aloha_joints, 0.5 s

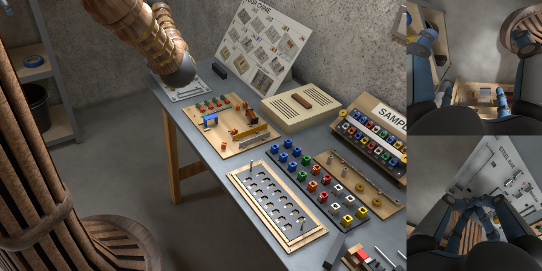R joints 6 34 -57 81 28 -100 172, 630 72 41, 0 0 -100, -52 -86 0, 6, tips 0 -12 175, 14 -1 176, 0 14 176, -15 0 176. L joints 3 75 94 125 -75 -96 -15, 293 654 277, 0 0 -100, 39 -92 0, 195, tips 0 110 179, 110 0 179, 0 -110 179, -110 0 179. Torso joints 533. Base. Camera -300 -779 788, 61 43 -66, 57 -82 0
[0.046, 1.304, 1.636, 2.188, -1.311, -1.671, -0.263, 1.00, 0.000, 0.110, 0.179, 0.110, 0.000, 0.179, 0.000, -0.110, 0.179, -0.110, 0.000, 0.179, 0.113, 0.586, -0.990, 1.417, 0.488, -1.740, 2.996, 0.03, 0.000, -0.012, 0.175, 0.014, -0.001, 0.176, 0.000, 0.014, 0.176, -0.015, 0.000, 0.176, 0.533, 0.000, 0.000, 0.000]

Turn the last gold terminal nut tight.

[0.046, 1.305, 1.635, 2.188, -1.313, -1.672, -0.262, 1.00, 0.000, 0.110, 0.179, 0.110, 0.000, 0.179, 0.000, -0.110, 0.179, -0.110, 0.000, 0.179, 0.084, 0.561, -0.929, 1.421, 0.448, -1.753, 3.016, 0.00, 0.000, -0.004, 0.170, -0.003, 0.000, 0.165, 0.000, -0.002, 0.166, 0.002, 0.000, 0.165, 0.532, 0.000, 0.000, 0.000]
